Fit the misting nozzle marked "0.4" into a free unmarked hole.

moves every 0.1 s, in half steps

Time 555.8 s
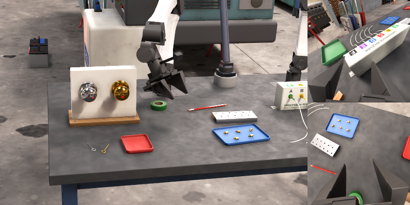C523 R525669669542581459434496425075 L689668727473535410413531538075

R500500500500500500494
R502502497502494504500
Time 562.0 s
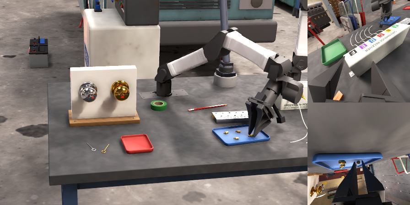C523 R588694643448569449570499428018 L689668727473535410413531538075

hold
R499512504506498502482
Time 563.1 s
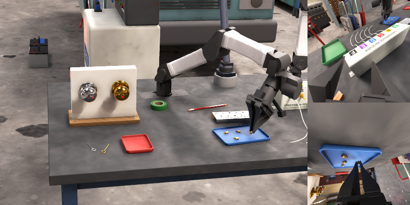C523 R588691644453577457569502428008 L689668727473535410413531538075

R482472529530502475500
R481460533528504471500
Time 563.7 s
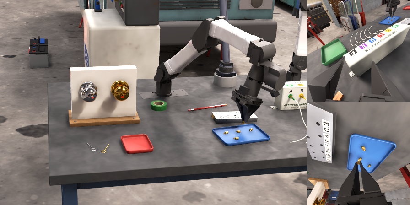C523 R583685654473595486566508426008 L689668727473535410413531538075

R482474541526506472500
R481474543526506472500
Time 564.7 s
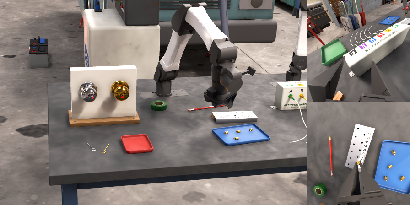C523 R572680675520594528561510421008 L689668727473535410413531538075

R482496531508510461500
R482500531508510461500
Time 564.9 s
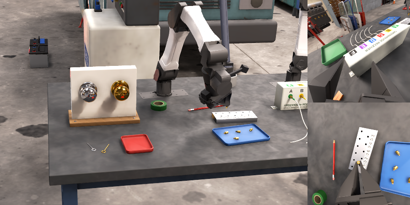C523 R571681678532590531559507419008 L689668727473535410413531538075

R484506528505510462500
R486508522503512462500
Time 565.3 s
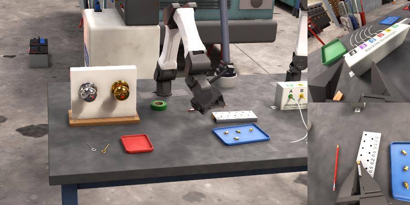C523 R568683683553579532553499415008 L689668727473535410413531538075

R499506502501504486500
hold
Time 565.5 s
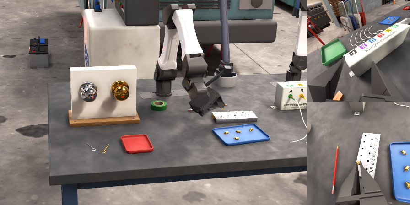C523 R568684683556576532552497414008 L689668727473535410413531538075

hold
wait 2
R502512501499496494500
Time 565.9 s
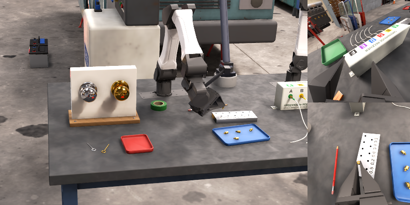C523 R568684683557575532552497414008 L689668727473535410413531538075

R503518502499492492500
R504522505501492491500
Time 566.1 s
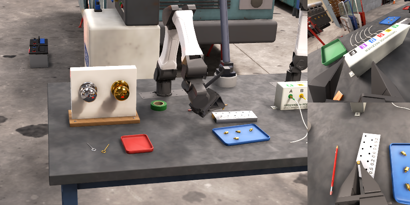C523 R568685684558575533554495416008 L689668727473535410413531538075

R502520504502494494500
R500514503501496496500
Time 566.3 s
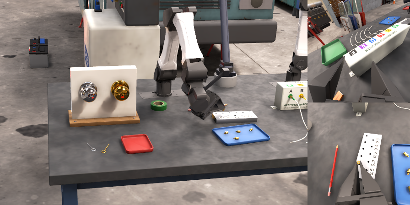C523 R568687684558573535555495417008 L689668727473535410413531538075

hold
R502506501
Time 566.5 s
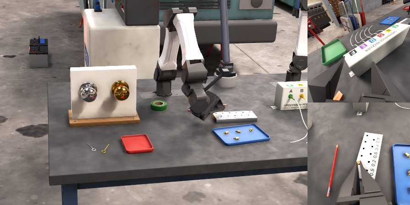C523 R568687684559573535556495417008 L689668727473535410413531538075

hold
hold
R502510501506502502500
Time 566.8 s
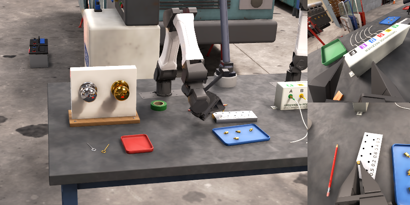C523 R568687684558573535556495417008 L689668727473535410413531538075

R502516501509506504500
R500518500
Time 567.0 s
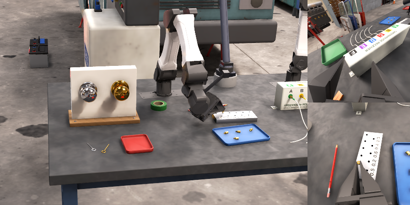C523 R568688684558573536555497416008 L689668727473535410413531538075

R500520500504500501500
R499520502
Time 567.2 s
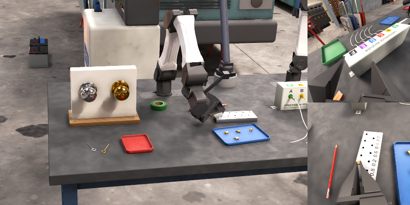C523 R568689684558573536554499416008 L689668727473535410413531538075

R500520500504500501500
hold
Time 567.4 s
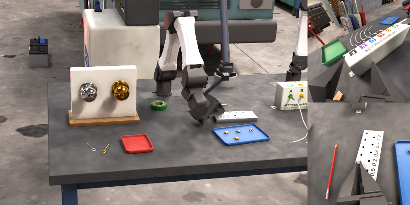C523 R568690684558572537554499416008 L689668727473535410413531538075

R500510500
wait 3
R500510500502500501512
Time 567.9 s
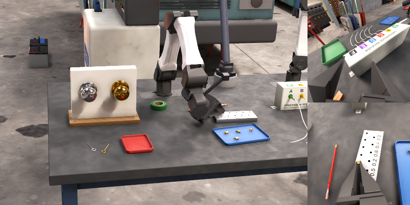C523 R568690684558572537554499416008 L689668727473535410413531538075

hold
hold
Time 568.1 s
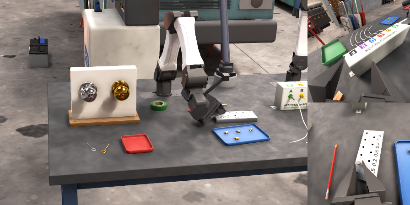C523 R568690684558572537554500416020 L689668727473535410413531538075

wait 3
R495492494496500505505
R488462486490502510500
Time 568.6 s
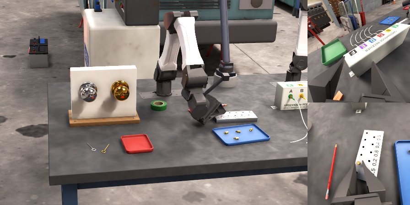C523 R568690684558573537554500416024 L689668727473535410413531538075

R481432481484502515506
R476410478480502517500
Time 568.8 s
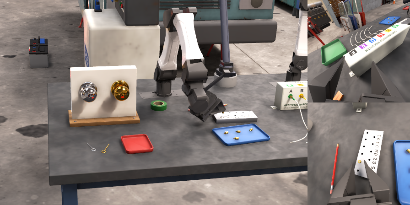C523 R566685683554577535554500416030 L689668727473535410413531538075

R475416480480502517500
R479432485484502515500
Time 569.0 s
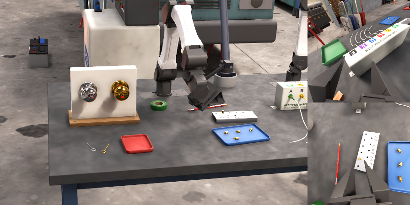C523 R565679682551580531554498416030 L689668727473535410413531538075

R484454491489502512500
hold
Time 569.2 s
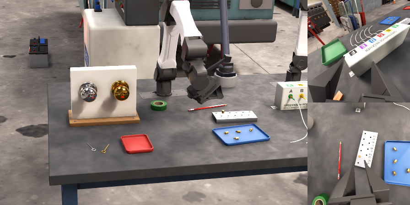C523 R563673681547584527555496416030 L689668727473535410413531538075

hold
hold
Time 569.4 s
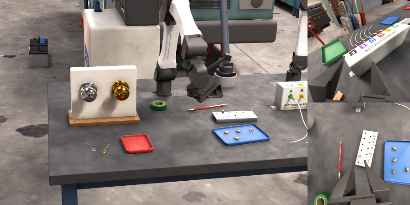C523 R563673681546585526555496416030 L689668727473535410413531538075

hold
hold
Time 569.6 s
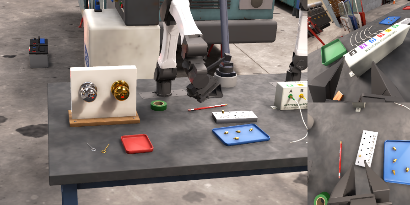C523 R563673681546585526555496416030 L689668727473535410413531538075

hold
hold
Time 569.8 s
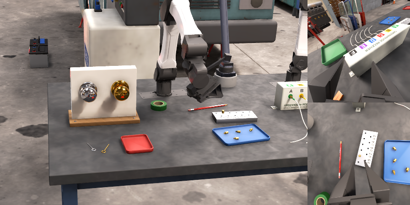C523 R563673681546585526555496416030 L689668727473535410413531538075

hold
hold
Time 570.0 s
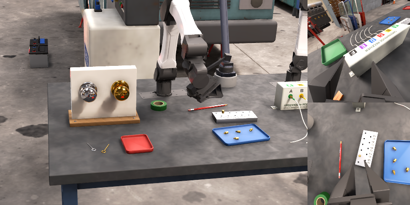C523 R563673681546585526555496416030 L689668727473535410413531538075

hold
hold
hold
hold
hold
hold
hold
hold
hold
hold
hold
hold
hold
hold
hold
hold
hold
hold
hold
hold
hold
hold
hold
hold
hold
hold
hold
hold
hold
hold
hold
hold
hold
hold
hold
hold
hold
hold
hold
hold
hold
hold
hold
hold
hold
hold
hold
hold
hold
hold
hold
hold
hold
hold
hold
hold
hold
hold
hold
hold
hold
hold
hold
hold
hold
hold
hold
R498490496
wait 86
done
